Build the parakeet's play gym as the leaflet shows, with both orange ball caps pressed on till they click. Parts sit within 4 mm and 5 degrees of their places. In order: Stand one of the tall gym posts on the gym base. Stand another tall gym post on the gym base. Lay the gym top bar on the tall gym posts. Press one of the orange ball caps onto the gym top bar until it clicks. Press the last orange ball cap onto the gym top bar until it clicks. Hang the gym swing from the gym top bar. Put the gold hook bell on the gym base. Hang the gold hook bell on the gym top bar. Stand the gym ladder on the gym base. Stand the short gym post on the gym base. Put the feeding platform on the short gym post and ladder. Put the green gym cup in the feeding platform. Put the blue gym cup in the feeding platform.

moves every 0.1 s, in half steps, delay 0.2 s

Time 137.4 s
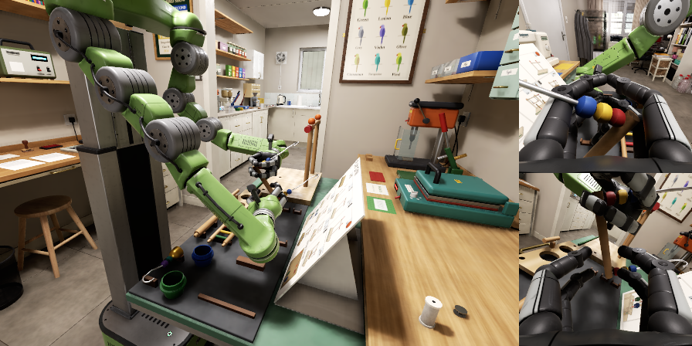C519 R508578423510498599587452490034t518474647i518525647m482525646r482475647e449528386 L501559424470502405405500530000t518507644i518496643m482495643r482506643e446540501

Li500497501
hold
Lt500497499i500504498m500504498r500496498
Lt500491496i500513494m500512494r500487494
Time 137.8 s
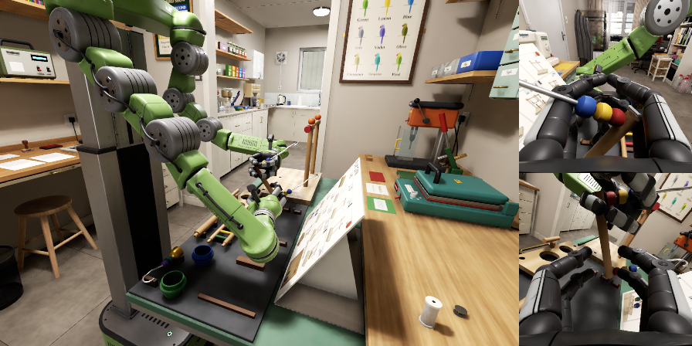C519 R508578423510498599587452490034t518474647i518525647m482525646r482475647e449528386 L501559424470502405405500530000t518509645i518493645m482492645r482508645e446540501

Lt500487494i500518491m500518491r500482491
Lt500492496i500512494m500511494r500489494
Lt500500499i500501500m500501500r500499500
Lt500503500i500497501m500497501r500503501
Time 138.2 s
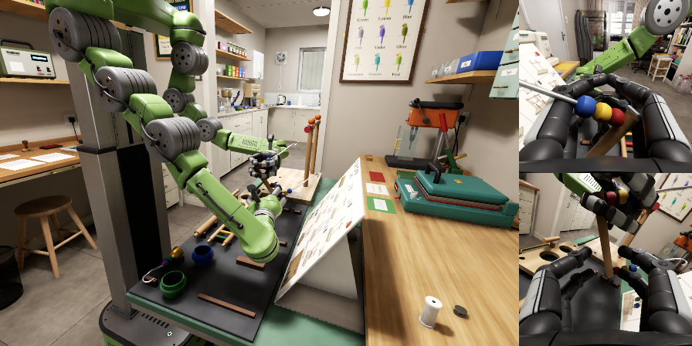C519 R508578423510498599587452490034t518474647i518525647m482525646r482475647e449528386 L501559424470502405405500530000t518507644i518496644m482495644r482506644e446540501

Lm500497501r500503501
hold
Lt500494498i500508496m500508496r500492496
Lt500488495i500517491m500517491r500483491
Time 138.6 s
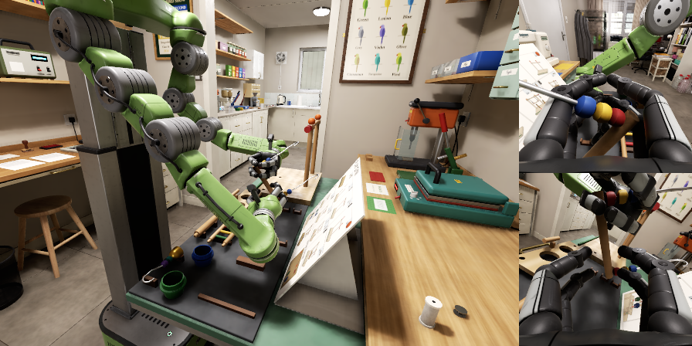C519 R508578423510498599587452490034t518474647i518525647m482525646r482475647e449528386 L501559424470502405405500530000t518509645i518493645m482492645r482509645e446540501

Lt500487495i500517491m500517491r500483491
Lt500493497i500511495m500510495r500489495
R498498503 Lt500501500i500501500m500500501r500499500
R497500510504506495500e481524511 Lt500503501i500497502m500496502r500503502
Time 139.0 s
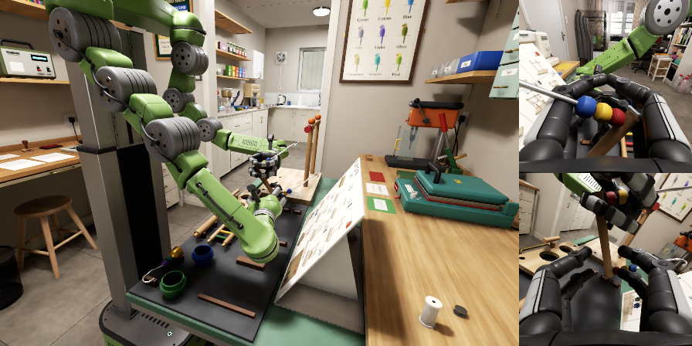C519 R508578423510498599587452490034t518474647i518525647m482525646r482475647e449528386 L501559424470502405405500530000t518506644i518495643m482495643r482506643e446540501

R497502520507512490500e466538522 Li500497501r500503501
R496506532513518487500 Li500498500m500498500
R499506537514520485500 Lt500494497i500508496m500507496r500493496
R501504538511516489500 Lt500488495i500516492m500516492r500484492
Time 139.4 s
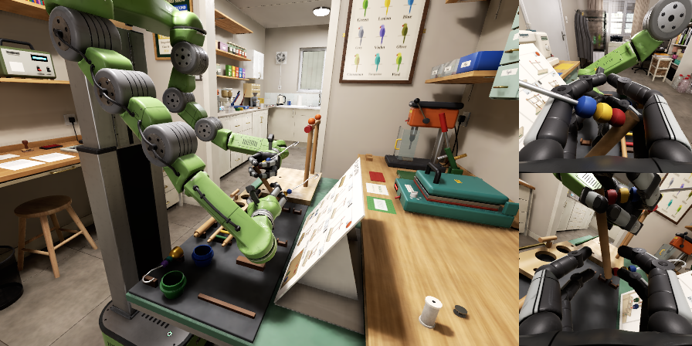C519 R509579425515495599584449484034t518474647i518525647m482525646r482475647e444534390 L501559424470502405405500530000t518509645i518493645m482492645r482509645e446539501

R504498534 Lt500488494i500517491m500517491r500483491
R503496525 Lt500495498i500507497m500507497r500493497
R502496517501502498500 Lt500503501i500498501m500497502r500503502
R498498509 Lm500496502
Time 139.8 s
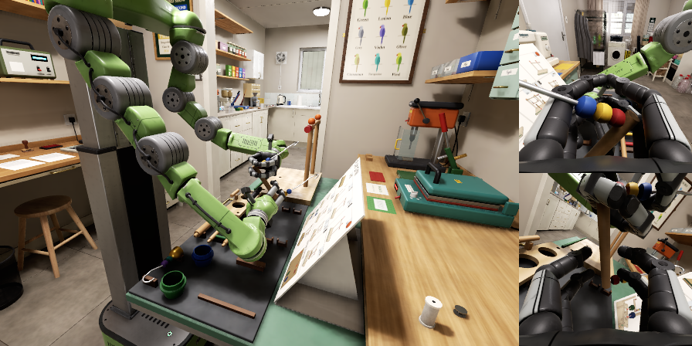C519 R510579433523487596579445474034t518474647i518525647m482525646r482475647e439540395 L501559424470502405405500530000t518506644i518495643m482495643r482506643e446539501

R496498505500500500500 Li500498501m500497501
Lt500498499i500503499m500503499r500497499
Lt500491496i500512494m500512494r500488494
Lt500487494i500518491m500518491r500482491
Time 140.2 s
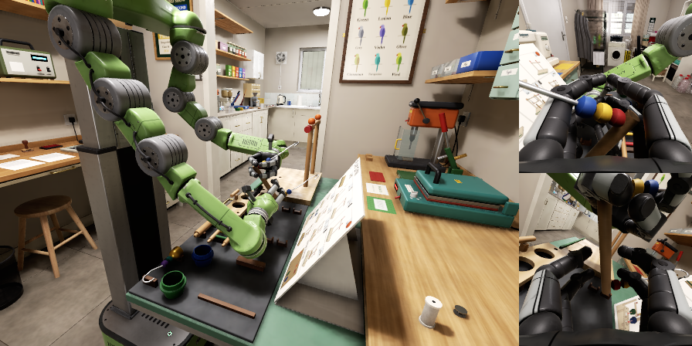C519 R510579434524487596579444473034t518474647i518525647m482525646r482475647e438541396 L501559424470502405405500530000t518509645i518493645m482492645r482509645e446539501

Lt500491496i500513494m500512494r500487494
Lt500499499i500502499m500501499r500498499
Lt500502501i500497501m500497501r500503501
Lt500502501m500497501
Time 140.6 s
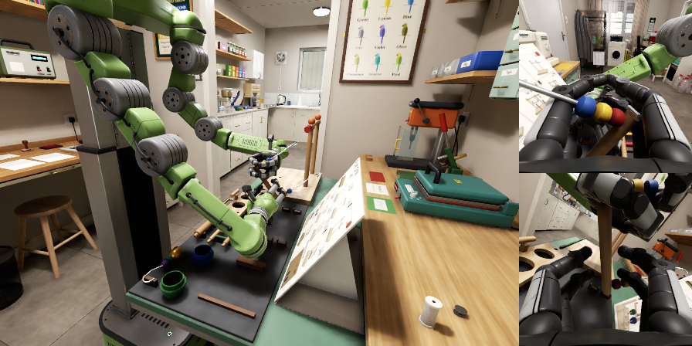C519 R510579434524487596579444473034t518474647i518525647m482525646r482475647e438541396 L501559424470502405405500530000t518507644i518496644m482495643r482506644e446539501

R497498500
Lt500497499i500504499m500504499r500496499
Lt500491496i500513494m500512495r500487495
Lt500487493i500518490m500518491r500482491
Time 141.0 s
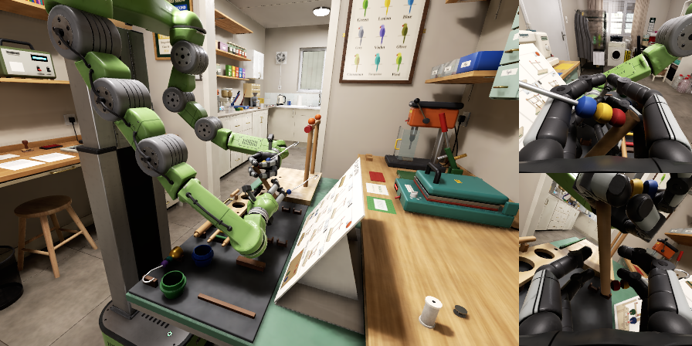C519 R510579434524487596579444473034t518474647i518525647m482525646r482475647e438540396 L501559424470502405405500530000t518509645i518493645m482492644r482508644e446539501

Lt500492496i500512494m500511494r500489494
Rt500502500i500498500m500499500r500502500 Lt500499500i500501500m500501500r500499500
Rt500505500i500495500m500495500r500505500 Lt500503501i500497501m500497501r500503501
Rt500505500i500495500r500505500 Lm500497501
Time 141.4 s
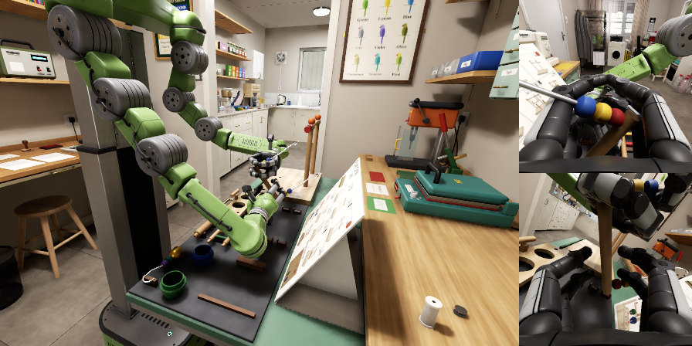C519 R510579434524487596579444473034t518474647i518525647m482525646r482475647e438540396 L501559424470502405405500530000t518507644i518496644m482495643r482506644e446539501

Rt500505500i500495500m500495500r500505500
Rt500505500i500495500m500495500r500505500 Lt500496498i500506498m500506498r500494498
Rt500505500i500495500m500495500r500505500 Lt500489495i500515493m500514493r500486493
Rt500505500i500495500m500495500r500505500 Lt500487494i500518491m500518491r500482491
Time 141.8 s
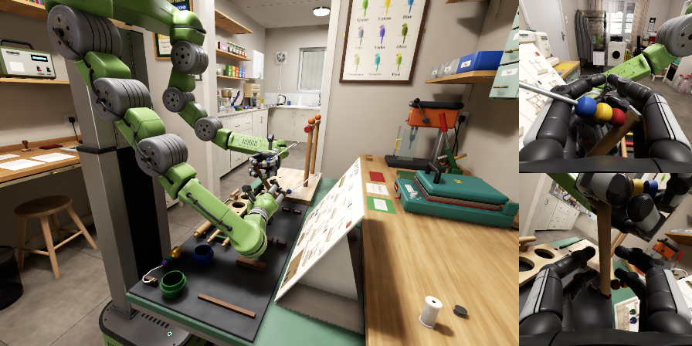C519 R510579434524487596579444473023t518481647i518519647m482520646r482480647e438540396 L501559424470502405405500530000t518509645i518493645m482492645r482508645e446539501

Rt500505500i500495500m500495500r500505500 Lt500493497i500509495m500509495r500491495
Rt500505500i500495500m500495500r500505500 Lt500501501i500499501m500498501r500501501
Rt500500499i500500499m500499500r500502500 Lt500502501i500497501m500497501r500503501
Rt500506497i500491496m500492496r500508496 Lt500502500m500497501
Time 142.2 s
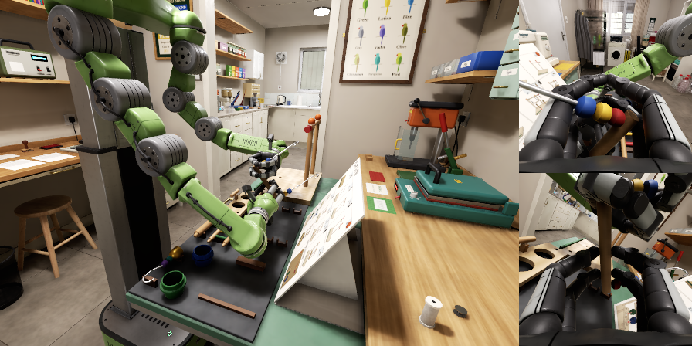C519 R510579434524487596579444473013t518486647i518515647m482515647r482486647e438540396 L501559424470502405405500530000t518507645i518495644m482494644r482506644e446539501

Rt500512494i500482492m500484492r500516492 Lt500500499i500501500m500501500r500499500
Rt500517493i500476489m500477489r500523489 Lt500493496i500510495m500510495r500490495
Lt500487494i500518490m500518491r500482491
Lt500489496i500515492m500514493r500485493
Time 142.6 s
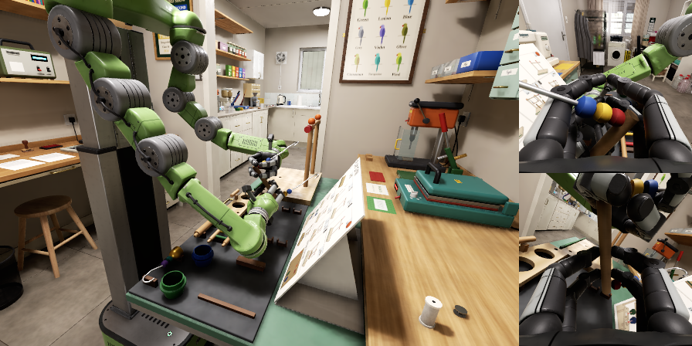C519 R510579434524487596579444473010t518487646i518513646m482513646r482487646e438540396 L501559424470502405405500530000t518508644i518494644m482494644r482507644e446539501

Rr500521490 Lt500498500i500504499m500503499r500496499
Lt500503501i500498501m500497501r500503501
Li500498501m500497501
hold
Lt500496499i500506498m500505498r500494498
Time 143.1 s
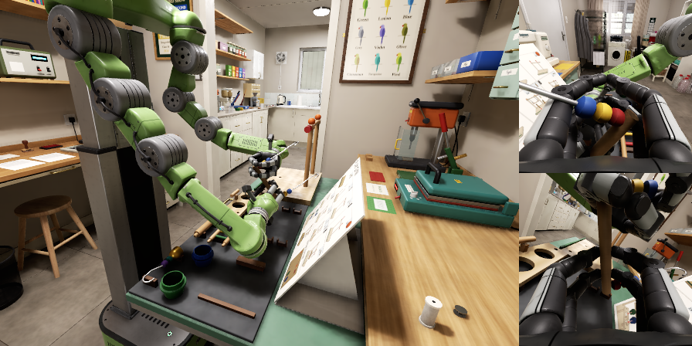C519 R510579434524487596579444473010t518488646i518513646m482513646r482487646e438540396 L501559424470502405405500530000t518509645i518493645m482492644r482508644e446539501

Lt500490495i500514492m500514493r500486493
Lt500487494i500518490m500517491r500482491
Lt500493497i500510495m500509496r500491496
Lt500501501i500499501m500498501r500501501
Lt500503501i500497502m500497502r500503502
Li500498501m500497501r500502501
Rt500509496i500487495m500488495r500512495 Lt500499499i500502499m500501499r500498499
Rt500501500i500499500m500499500r500501500 Lt500492496i500511494m500510495r500489494
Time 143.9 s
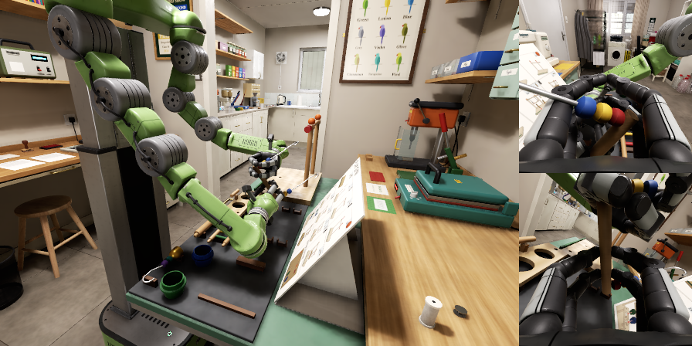C519 R510579434524487596579444473010t518488646i518513646m482513646r482487646e438540396 L501559424470502405405500530000t518509645i518493645m482492644r482508645e446539501

Rt500499500i500501500m500501500r500499500 Lt500487494i500518490m500518491r500482491
Rt500499500i500501500m500501500r500499500 Lt500490496i500514493m500513494r500487494
Rt500498499i500501499m500501499r500498499 Lt500498499i500503499m500503499r500497499
Rt500498500i500502500m500502500r500498500 Lt500503501i500497501m500497501r500503501
Rt500496500i500504500m500503500r500497500 Lm500497501
Ri500503500
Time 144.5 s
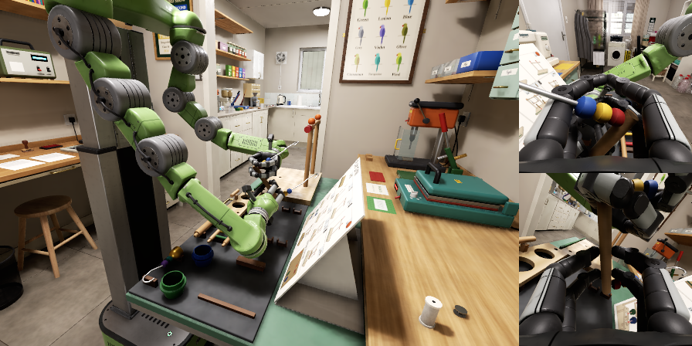C519 R510579434524487596579444473015t518485646i518516646m482516646r482485646e438540396 L501559424470502405405500530000t518507644i518495644m482494644r482507644e446539501

Rr500497500 Lt500495498i500507497m500506497r500494497
Rt500499500 Lt500489495i500515493m500514493r500485493
Rt500499500 Lt500487494i500517491m500517491r500483491
Rm500501500 Lt500494498i500508496m500508497r500492497
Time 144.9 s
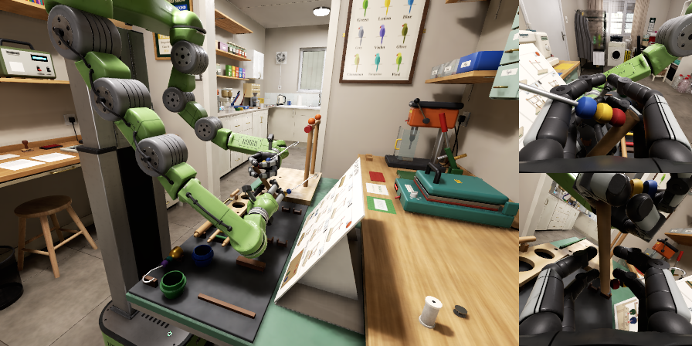C519 R510579434524487596579444473022t518481646i518519646m482519646r482482646e438540396 L501559424470502405405500530000t518508644i518495644m482494643r482507644e446539501

Lt500502501i500498501m500497502r500502501
R498500499 Lt500503501i500497502r500503502
R501502498 Li500498501m500497501
R501504498 Lt500499499i500502499m500502499r500498499
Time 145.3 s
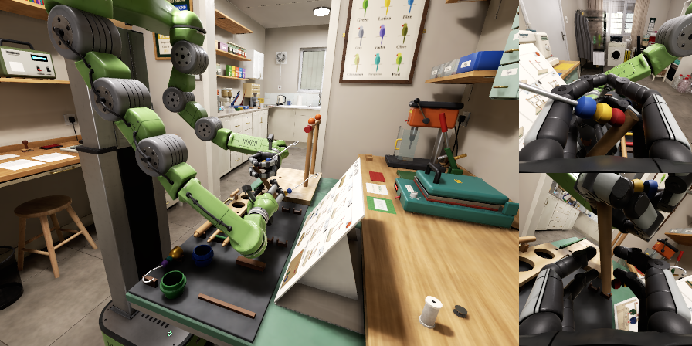C519 R510579434524487596579444473022t518481646i518519646m482519646r482481646e438540396 L501559424470502405405500530000t518508645i518494644m482493644r482507644e446539501

R500504500 Lt500492497i500511495m500511495r500489495
Lt500487493i500518490m500518490r500482490
Lt500490495i500514493m500513493r500486493
Lt500498499i500503499m500502499r500497499
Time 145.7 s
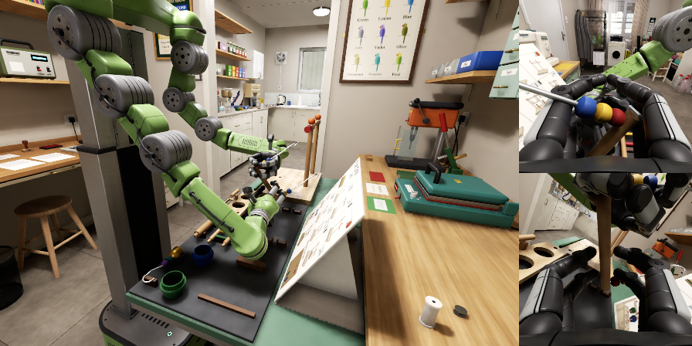C519 R511580434524487596579445473023t518481646i518519646m482519646r482481646e442537394 L501559424470502405405500530000t518507644i518495644m482495644r482506644e446539501

Lt500503501i500497501m500496501r500503501
Lm500497501r500503501
Lm500498501
Lt500495498i500507497m500507497r500493497
Lt500489495i500516492m500516493r500484493
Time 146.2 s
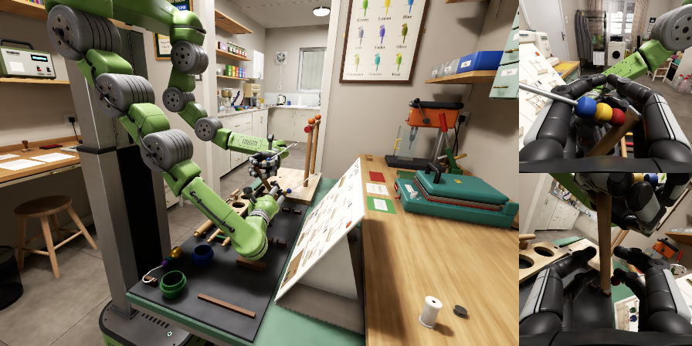C519 R511581434524487596579444473023t518481646i518519646m482519646r482481646e442537394 L501559424470502405405500530000t518509645i518493645m482492644r482508644e446539501

Lt500488494i500517491m500517491r500483491
Lt500495498i500507497m500507497r500493497
Lt500502501i500497501m500497501r500503501
Lt500503501
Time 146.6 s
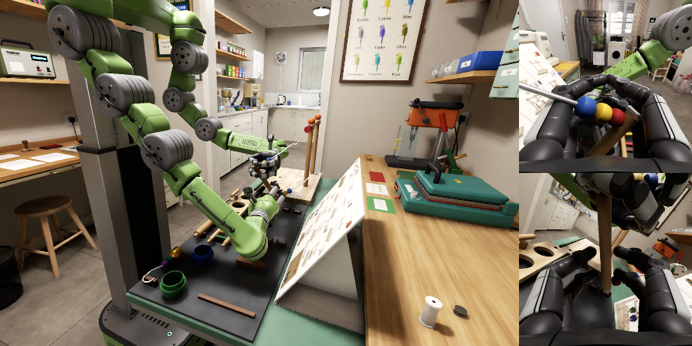C519 R511581434524487596579444473023t518481646i518519646m482519646r482481646e442537394 L501559424470502405405500530000t518507644i518496644m482495643r482506643e446539501

Rt500503500i500497500m500498500r500502500 Li500498501m500497501
Rt500505500i500496500m500496500r500504500 Lt500497499i500504499m500503499r500496499
Ri500496500 Lt500491496i500513494m500512495r500487495
Rt500505500i500496500m500496500r500504500 Lt500487494i500518490m500518491r500482491
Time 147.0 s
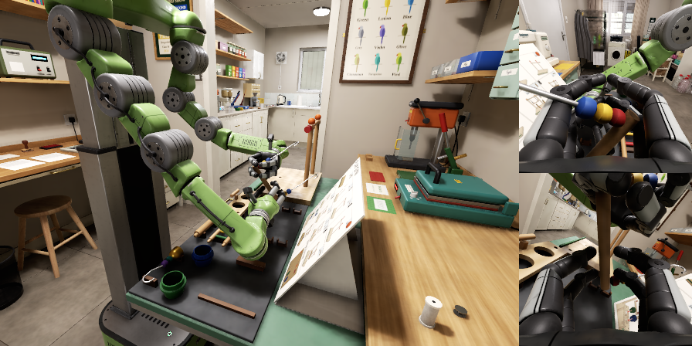C519 R511581434524487596579444473020t518482646i518518646m482519646r482482646e442537394 L501559424470502405405500530000t518509645i518493645m482492644r482509644e446539501

Rt500505500i500496500m500496500r500504500 Lt500492496i500512494m500511494r500489494
Rt500499500i500501500m500496500r500504500 Lt500499500i500501500m500501500r500499500
Rt500499500m500501500r500501500 Lt500502501i500497501m500497501r500503501
Rt500508497i500490496m500491497r500508497 Lt500502501m500497501
Rt500514494i500481492m500483492r500517492
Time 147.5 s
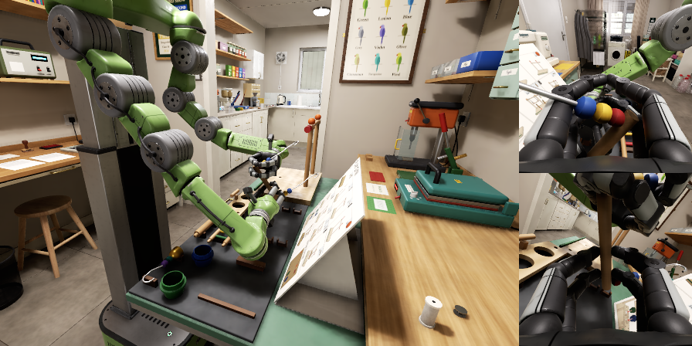C519 R511581434524487596579444473015t518485647i518516647m482515647r482486647e442537394 L501559424470502405405500530000t518507645i518495644m482494644r482507644e446539501

Rt500518492i500476489m500476489r500522489 Lt500494497i500509496m500508496r500492496
Rm500478489 Lt500488494i500517491m500517492r500483492
Rt500516493m500478490 Lt500488494i500517491m500517492r500483492
Lt500496498i500506497m500506498r500494498
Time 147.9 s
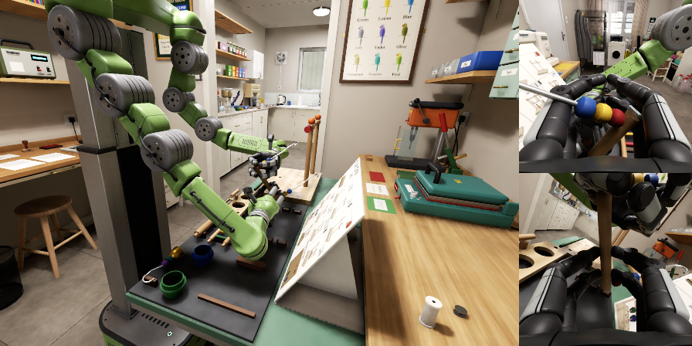C519 R511581434524487596579444473010t518488646i518514646m482514646r482488646e442537394 L501559424470502405405500530000t518507644i518495644m482495643r482506643e446539501

Lt500502501i500498501m500497501r500503501
Lt500503501i500497501m500497501
Li500498501
Lt500504500i500496501m500496501r500504501
Lt500516502i500483503m500483503r500516503
Lt500529502i500469503m500470503r500530503
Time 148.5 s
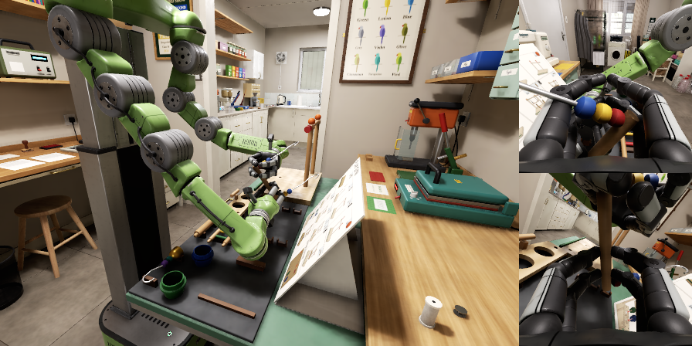C519 R511581434524487596579444473010t518488646i518514646m482514646r482488646e442537394 L501559424470502405405500530002t518510645i518492645m482492645r482509645e446539501

Lt500530501i500467501m500468501r500531501
hold
Lt500508499i500489499m500489499
hold
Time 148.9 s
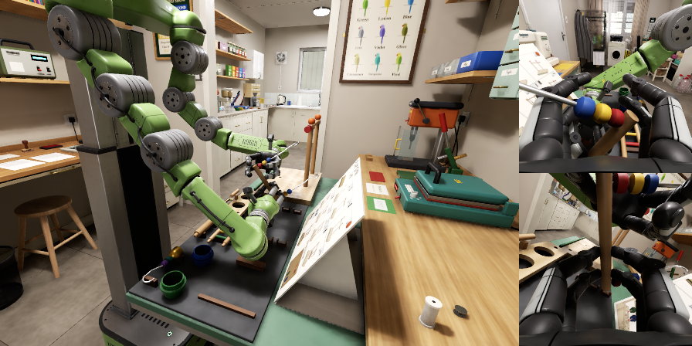C519 R511581434524487596579444473010t518488646i518514646m482514646r482488646e442537394 L501559424470502405405500530066t518542647i518460647m482460647r482540647e446539501

Lm500499500r500501500
Lt500499500
hold
Lm500501500
R497496500
R500494500
R503492500
R503492500
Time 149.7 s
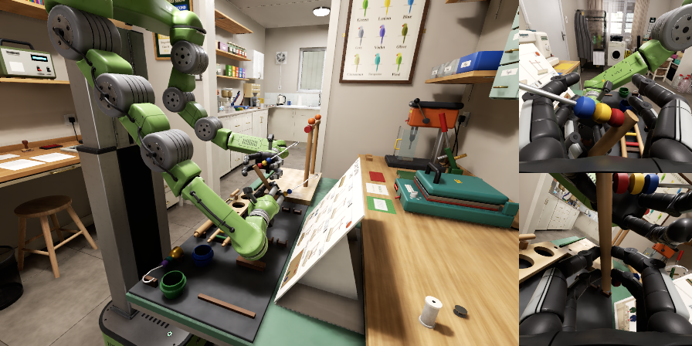C519 R511580434524487596579444473010t518488646i518514646m482514646r482488646e442537394 L501559424470502405405500530070t518543646i518457647m482457647r482544647e446539501

R500494500
R500496500
hold
hold
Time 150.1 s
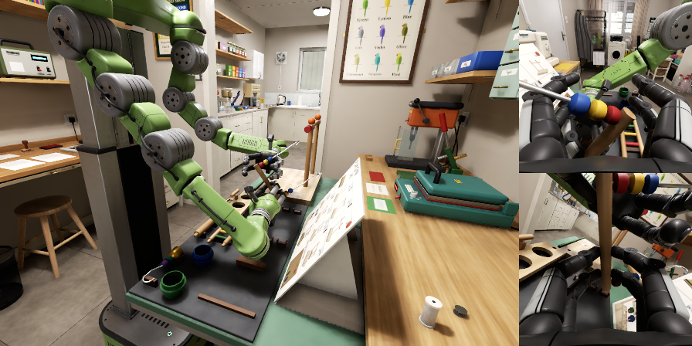C519 R512580433524487596579444473010t518488646i518514646m482514646r482488646e443536394 L501559424470502405405500530070t518543646i518457647m482457647r482544647e446539501

hold
hold
hold
hold
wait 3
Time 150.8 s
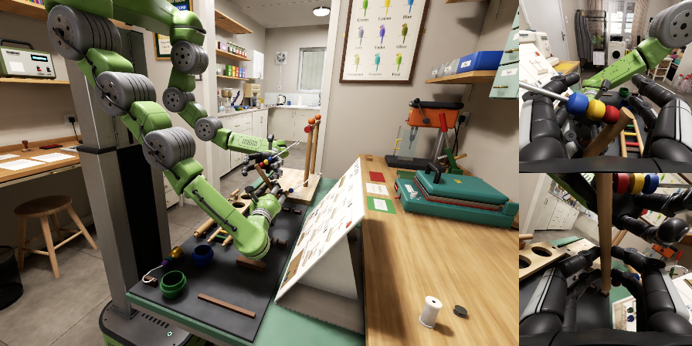C519 R512580433524487596579444473010t518488646i518514646m482514646r482488646e444535393 L501559424470502405405500530070t518543646i518457647m482457647r482544647e446539501

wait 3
R496496499
R495496496 L499500504
R495496491 L500498510
R492496484 L504498518
R489498479t500516492i500477489m500479490r500520491 L506498528
R488498476500502503500 L509498535
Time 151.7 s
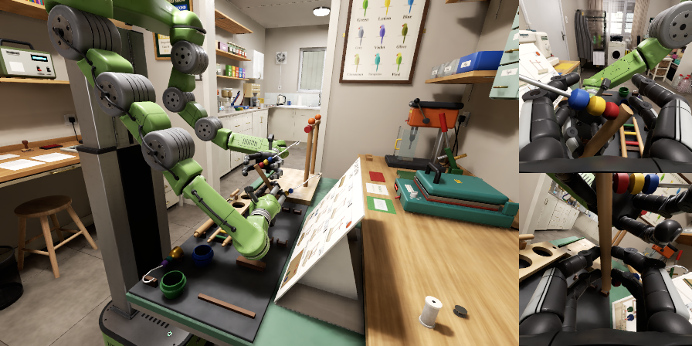C519 R512579432524487596579444473010t518488646i518514646m482514646r482488646e444535392 L501559425470502405405500530070t518543646i518457647m482457647r482544647e446539501

R487494477501502506500 L509498537
R482492484503506515500e443540512 L507498533
R479486489506510525500 L505498524
R475482493506512532500 L502498514
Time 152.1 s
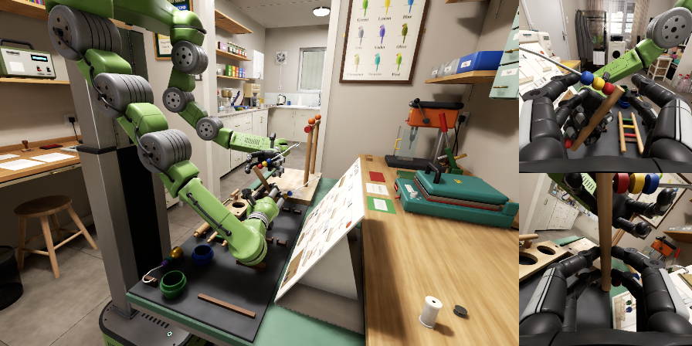C519 R510579427525488596580447472010t518488646i518514646m482514646r482487646e437540393 L503559432470502405404500530070t518543646i518457647m482457647r482544647e448539503

R473480492508512536500
R475480493509514537500
R475482493509514537500
R476484495509514535500
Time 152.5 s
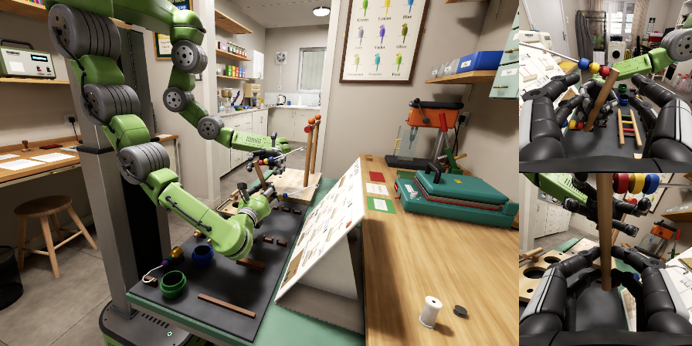C519 R505576425536491593588469463010t518488646i518514646m482514646r482487646e419549399 L504558435470502405405500530070t518543646i518457647m482457647r482544647e448538503

R478484493507512533500
R481486495506510528500
R485488496505508519500
R490494500504504511500
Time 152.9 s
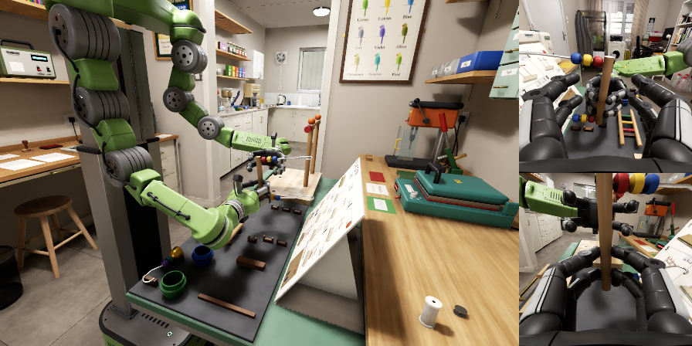C519 R501573423547498588588496453010t518488646i518514646m482514646r482487646e407552405 L504558435470502405405500530070t518543646i518457647m482457647r482544647e449538503

Re497482500
hold
R500498500500500500500
hold
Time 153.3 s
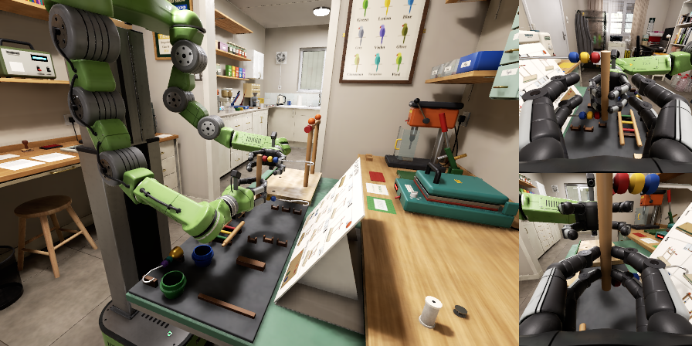C519 R500572423549499587587501451010t518488646i518514646m482514646r482487646e405552406 L504559435470502405405500530070t518543646i518457647m482457647r482544647e449538503

Re501484498
Re501484498
hold
hold
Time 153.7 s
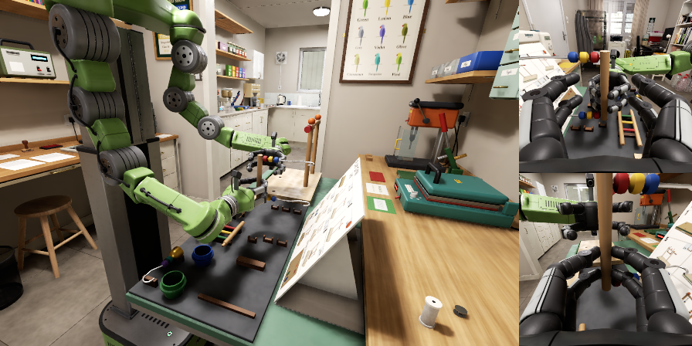C519 R500572423549499587587501451010t518488646i518514646m482514646r482487646e406551406 L504559435470502405405500530070t518543646i518457647m482457647r482544647e449538503

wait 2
L497500498t500497500i500503500m500503500r500497500
L495500494500498500500t500492500i500508500m500508500r500492500
L493498487500496500500t500488500i500512500m500512500r500488500
L492498481500496500500t500488500i500512500m500512500r500488500
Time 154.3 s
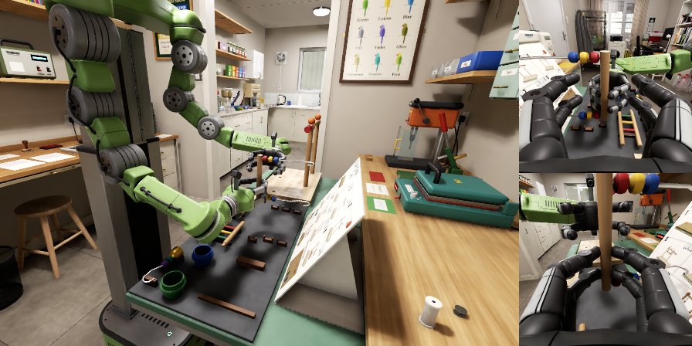C519 R500572423549499587587501451010t518488646i518514646m482514646r482487646e406550406 L504559434470502405405500530067t518541646i518458647m482458647r482542647e448538503

L491500478502496501500t500488500i500512500m500512500r500488500
L490500477502496501500t500496500i500505500m500504500r500495500
L491498478t500495499i500508498m500508498r500492498
L493498482t500498500i500502500m500502500r500497500
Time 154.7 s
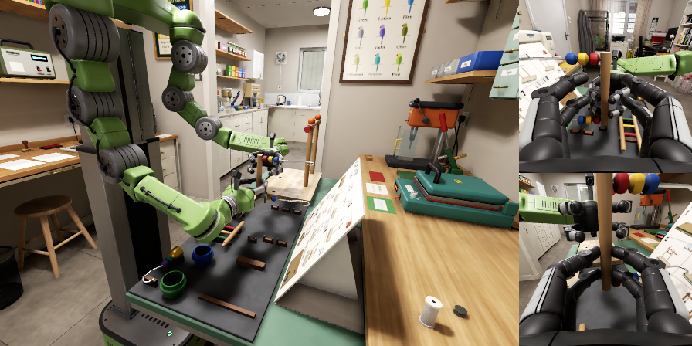C519 R500572423549499587587501451010t518488646i518514646m482514646r482487646e406550406 L503559430473502404404499527039t518526647i518472647m482472647r482528647e445539502

L493500482t500499500i500502500m500502500r500498500
L494500485t500493499i500510498m500510498r500490498
L494498488t500498500i500502500m500502500r500498500
L496498492t500497499i500504499m500504499r500496499
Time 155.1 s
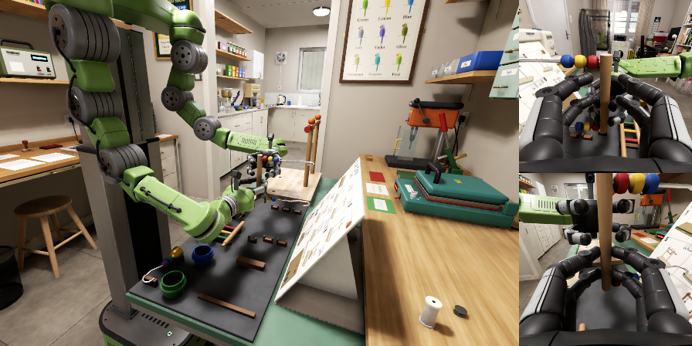C519 R500572423549499587587501451010t518488646i518514646m482514646r482487646e406550406 L502559426473502404404499526030t518523646i518477646m482477646r482523646e445539502

Lt500502501i500498501m500497501r500503501
Lr500502501
hold
hold
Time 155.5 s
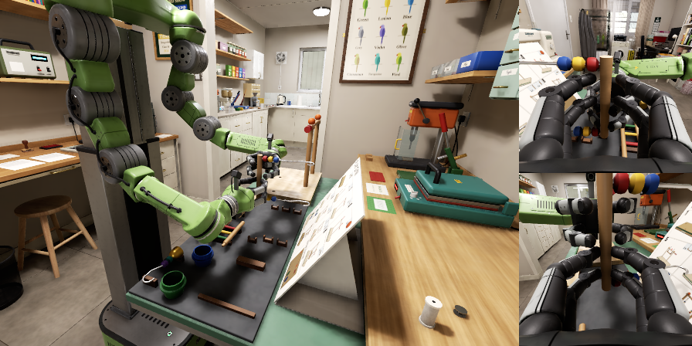C519 R500572423549499587587501451010t518488646i518514646m482514646r482487646e406550406 L501559425474502404404499526027t518522647i518479646m482479646r482522646e445539502

Lt500495500i500504500m500504500r500495500
hold
Lt500495500i500504500m500504500r500495500
Lt500495500i500504500m500504500r500495500
Lt500495500i500504500m500504500r500495500
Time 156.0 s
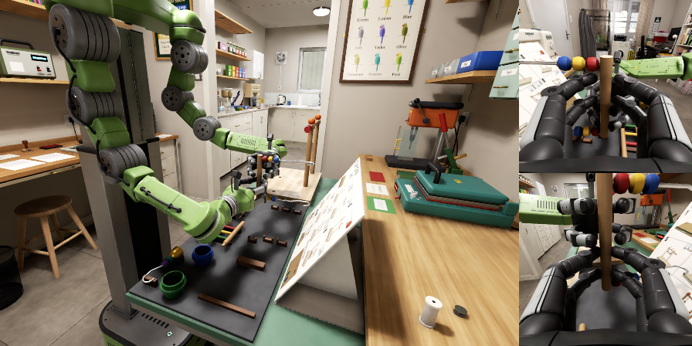C519 R500572423549499587587501451010t518488646i518514646m482514646r482487646e406550406 L501559425474502404404499526018t518517647i518483646m482482646r482517647e445539502

Lt500495500i500504500m500504500r500495500
Lt500499500i500504500m500504500r500495500
Lt500498499i500501500m500501500r500498499
Lt500492496i500510496m500509496r500490495
Lt500486494i500518492m500517492r500481491
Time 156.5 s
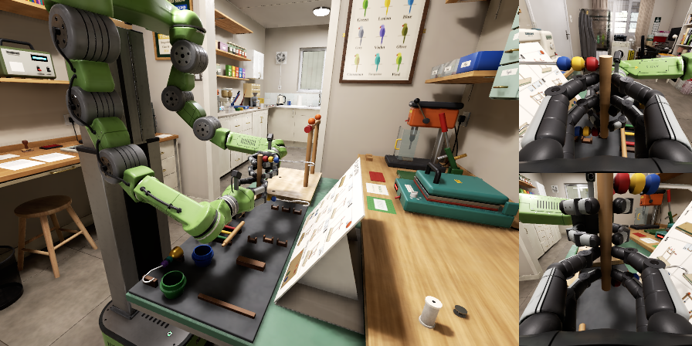C519 R500572423549499587587501451010t518488646i518514646m482513646r482487646e406550405 L501559425474502404404499526013t518514647i518485647m482485647r482514647e445539502

Ri500476488m500479491r500519492 Lt500483492i500523488m500522489r500477488
Li500522489m500521490r500478489
Lt500485493i500522490
hold
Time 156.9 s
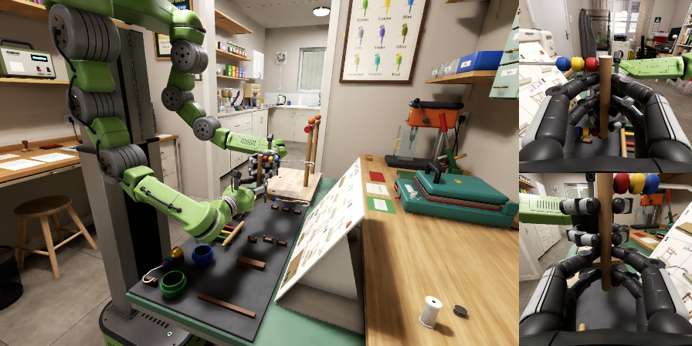C519 R500572423549499587587501451010t518488646i518514646m482513646r482487646e406550406 L501559424474502404404499526009t518512646i518486646m482486645r482512646e445539502

hold
Rt500508497i500487495m500489496r500510496
Rt499500500i500499500m500499500r500501500
Rt500499500i500501500m500501500r500499500
Rt500499500i500501500m500501500r500499500
Rt500498499i500502499m500502499r500498499
Rt500498499i500502499m500502499r500498499
Rt500492500i500507500m500507500r500493500
Rr500493501
hold
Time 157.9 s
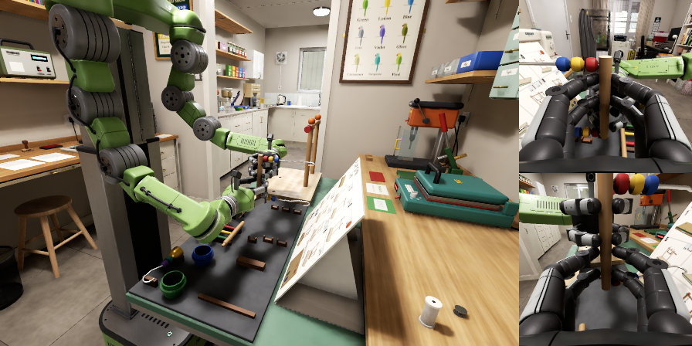C519 R500572423549499587587501451017t518484646i518517646m482517646r482484646e406550406 L501559425474502404404499526009t518512646i518486646m482486645r482512646e445539502

hold
hold
hold
R494500495
R487500485
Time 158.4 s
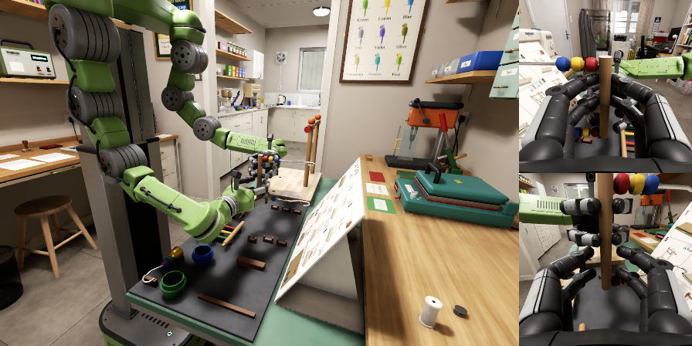C519 R500572423549499587587501451030t518477647i518523646m482522646r482478647e406550406 L501559425474502404404499526009t518512646i518486646m482486645r482512646e445539502

R478500466
R470498447499502502500 L498500503498498499500
R464492429496508505500 L502504514499498494500
R459488418494516508500 L506510532501498488500
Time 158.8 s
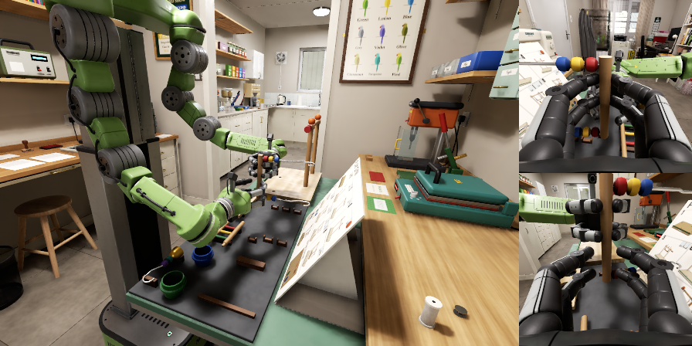C519 R496572416549499587587501451030t518477647i518523646m482522646r482478647e405550404 L501559425474502403403499526009t518512646i518486646m482486645r482512646e444539502

R457484414493524512500 L513516558503496480500
R459480416491530515500 L518524579504494472500
R462476415489532517500 L521530591504492468500
R463476416489532517500 L518532595505490464500
